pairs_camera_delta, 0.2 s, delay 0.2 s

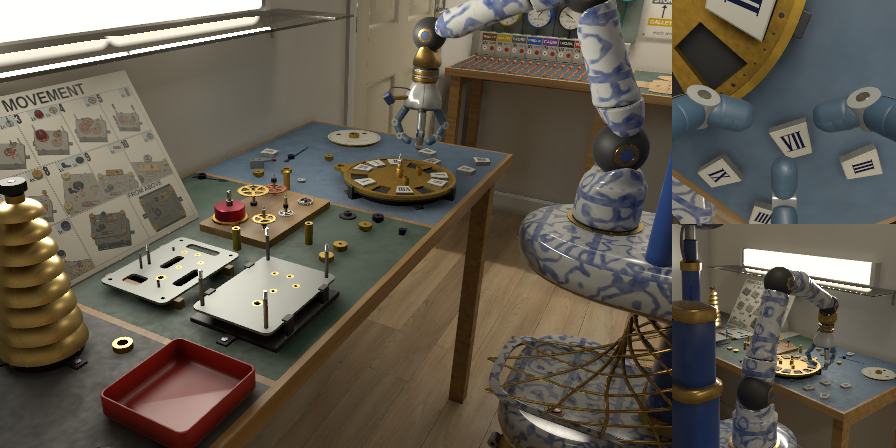R 193 -183 1458, -5 92 38, 12 -38 92, 40, tips 0 -28 133, 24 14 133, -24 14 132. Base. Camera 1269, 2 -91 -41

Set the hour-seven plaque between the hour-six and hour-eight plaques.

position x=+33 y=+8 z=+27 rotation rx=-2.2 ry=+31.0 rz=+12.9 grip=+1 thumb thumb_x=+0 thumb_y=+0 thumb_z=+0 index index_x=+0 index_y=+0 index_z=+0 middle middle_x=+0 middle_y=+0 middle_z=+0 | base forward=+0 left=+0 turn_left=+0.0
